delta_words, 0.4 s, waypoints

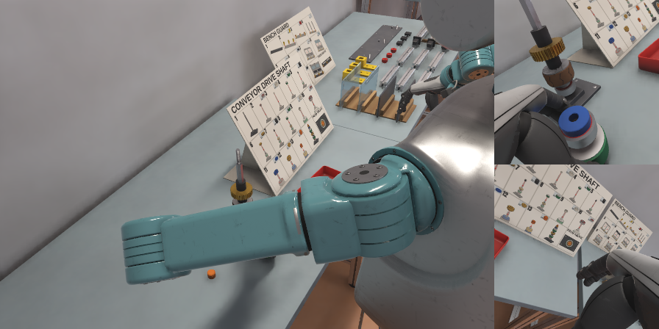R 430 631 985, 0 100 0, -54 0 84, 96, tips 15 -12 123, 21 106 124, 4 106 125. L -6 809 707, 32 93 19, 53 0 -85, 49, tips 15 -15 124, 24 -79 125, 6 -78 125. Base. Camera 844, -4 61 79, 100 6 0

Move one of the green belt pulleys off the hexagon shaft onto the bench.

R down 1 L down 12 tipaway 0 open 5t500503500i500497500m500497500 B500500500
